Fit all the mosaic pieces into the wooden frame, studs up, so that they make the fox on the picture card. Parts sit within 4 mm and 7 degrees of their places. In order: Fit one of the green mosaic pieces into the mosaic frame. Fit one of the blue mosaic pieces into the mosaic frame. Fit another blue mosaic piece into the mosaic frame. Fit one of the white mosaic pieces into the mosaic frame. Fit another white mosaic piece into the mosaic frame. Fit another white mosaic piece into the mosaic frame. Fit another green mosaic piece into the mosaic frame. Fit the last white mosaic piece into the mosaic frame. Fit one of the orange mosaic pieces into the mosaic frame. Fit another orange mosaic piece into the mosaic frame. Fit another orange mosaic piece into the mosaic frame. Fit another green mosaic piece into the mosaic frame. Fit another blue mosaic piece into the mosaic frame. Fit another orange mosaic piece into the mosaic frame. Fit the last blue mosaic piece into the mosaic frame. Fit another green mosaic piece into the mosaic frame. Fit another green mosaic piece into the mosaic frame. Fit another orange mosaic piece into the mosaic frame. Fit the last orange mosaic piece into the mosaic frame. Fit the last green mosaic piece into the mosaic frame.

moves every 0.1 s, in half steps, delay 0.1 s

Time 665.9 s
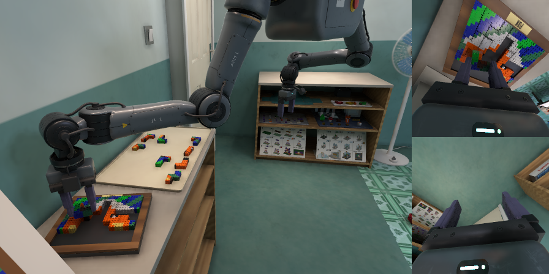C523 R605613583500600500428500431094e670533550 L420604376501600501595499530041e502550418

L462506436498538503500
L478504463497522501500
L491502485497508501500
L498502496499502502500
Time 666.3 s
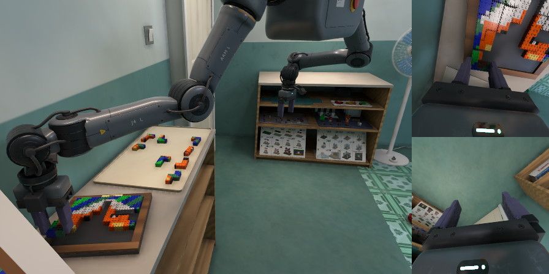C523 R605613582500600500428500431094e670533550 L413605364500600500600500506041e491542410

hold
L500500500
hold
hold
L501508498
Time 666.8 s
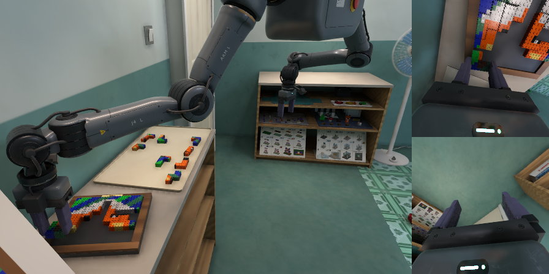C523 R605613583500600500428500431094e669533550 L413605364500600500600500506041e490542410

L501514498500502500500
L502516501
L500514500
L500514500
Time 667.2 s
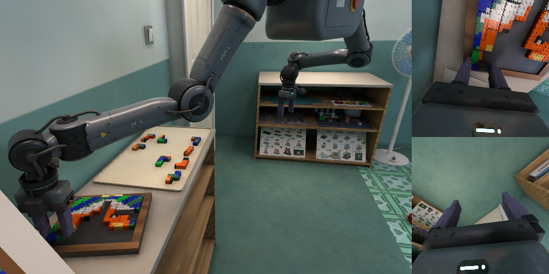C523 R605613583500600500428500431094e669533550 L413608364500600500600500505041e490542410

L500514500
L498512499
L497510498
L498506499
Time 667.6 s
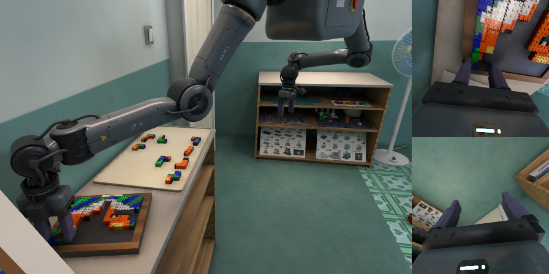C523 R605613583500600500428500431094e669533550 L413611364500600500600500505041e490542410

L498504499
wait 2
L500500500500500500510
L500500500500500500505
hold
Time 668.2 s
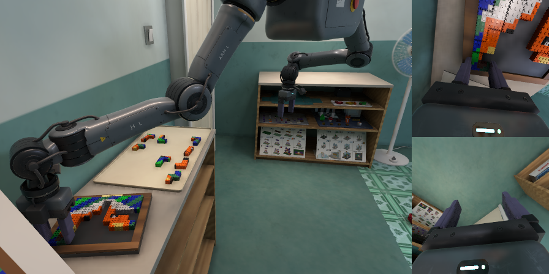C523 R605613583500600500428500431094e669533550 L413612364500600500600500505041e489541410

hold
hold
hold
hold
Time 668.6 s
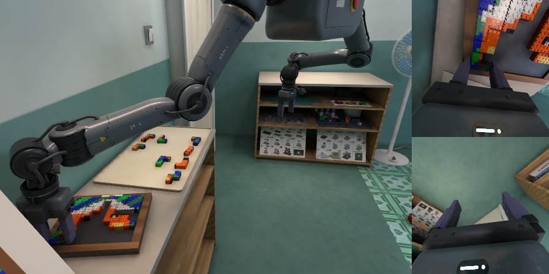C523 R605613583500600500428500431094e669533550 L413612364500600500600500505046e489541410

hold
L499482502
L501464503500500500486
L508460514
L519466531
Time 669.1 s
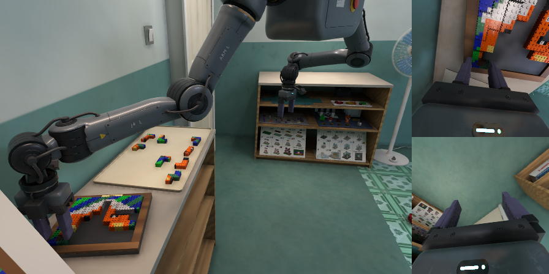C523 R605613583500600500428500431094e669533550 L413608364500600500600500505032e490542410

L535478562501504498500
L547488586501506498500
L554496602500506500500
L558500607500506500500
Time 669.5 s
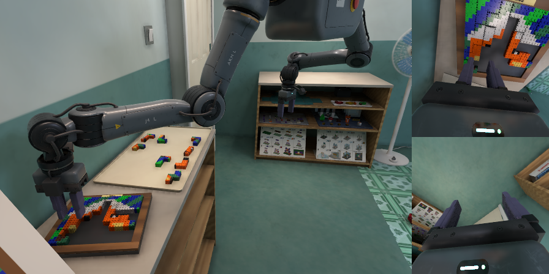C523 R605613582500600500428500431094e669533550 L419602376500600500600500502032e500549417

L560502608501508498500
L560502608501508498500e579520543
L558502607500506500500
L558502607501506498500
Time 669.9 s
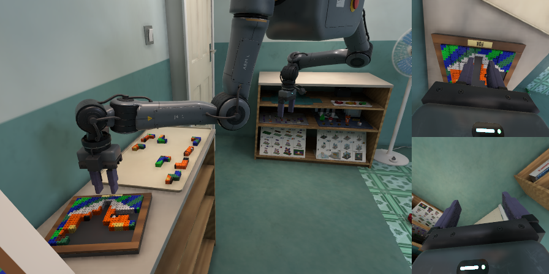C523 R605613583500600500428500431094e669533550 L432602400500600500600500496032e519555427

L559502610501506498500
L557502609500506500500
L558502607501508498500
L558502607503508499500
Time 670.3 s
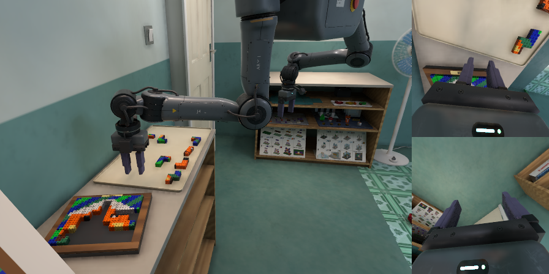C523 R605613583500600500428500431094e669533550 L445602425500600499600500492032e535556430

L557500609502506501500
L560500608500506500500
L558502607501508498500e523496479
L555502608501508498500e509498482
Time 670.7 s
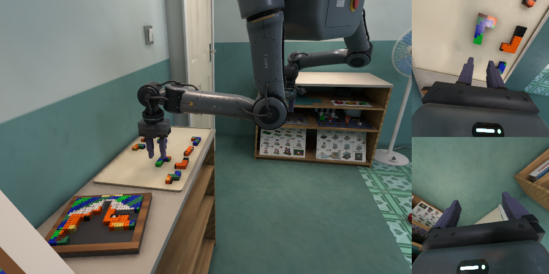C523 R605613583500600500428500431094e669533550 L459602449499600499599500486032e546555425

L557500609501506498500
L558500607503506499500
L558502607502506501500
L558502607500508500500
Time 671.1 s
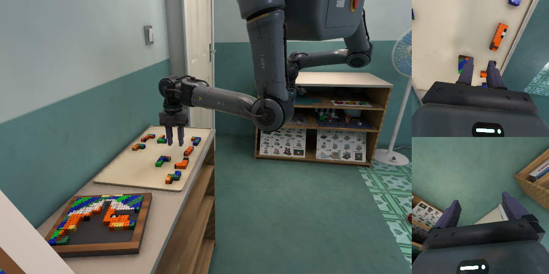C523 R605613583500600500428500431094e669533550 L472602473500600500598500481032e545555420

L554506602501508498500
L549510595501506498500
L537516573500504500500
L524520548500504500500
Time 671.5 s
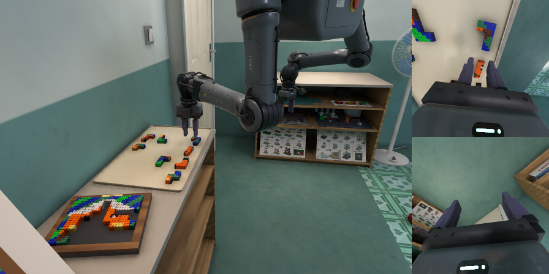C523 R605613583500600500428500431094e669534550 L484603495500600500597500476032e536556422

L513522525
L504520509
L500516500
L500510500
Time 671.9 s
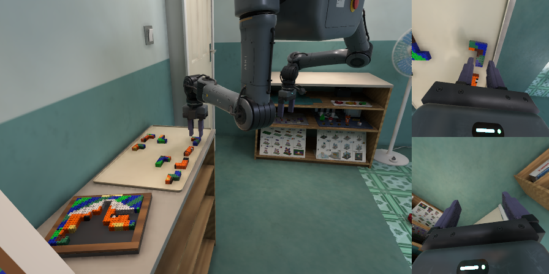C523 R605613583500600500428500431094e669533550 L488608502500600500597500474032e534556425

L500504500
hold
hold
L500510500
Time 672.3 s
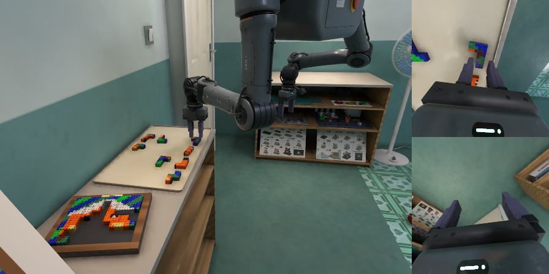C523 R605613583500600500428500431094e669533550 L488609502500600500597500474032e534556425

L501520503500498500500
L501522503
L501520503
L500516500
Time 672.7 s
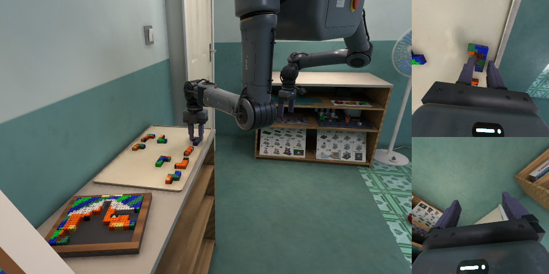C523 R605613583500600500428500431094e669533550 L488613502500600500597500475032e534556425

L500508500
L500504500
hold
hold
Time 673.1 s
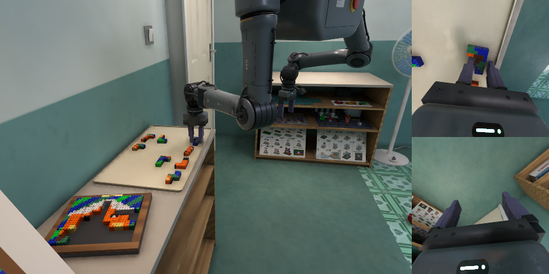C523 R605613583500600500428500431094e669533550 L488615503500600500597500475032e535556426

L500500500500500500478
hold
hold
hold
hold
